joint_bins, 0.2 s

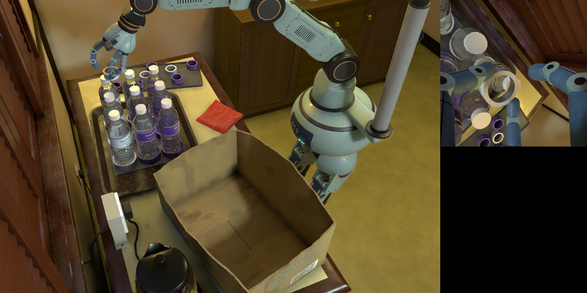R joints 13 39 46 3 57 57, 742 -162 285, 55 -10 -83, 25 -93 27, 47, tips 0 -32 147, 24 14 146, -29 16 146. Torso joints 316. Base. Camera 847 907 1021, -28 -62 -73, -91 41 0

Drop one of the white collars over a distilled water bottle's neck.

123 127 134 128 123 127 77 128 128 128 128 128 128 128 128 128 128 128 128 128
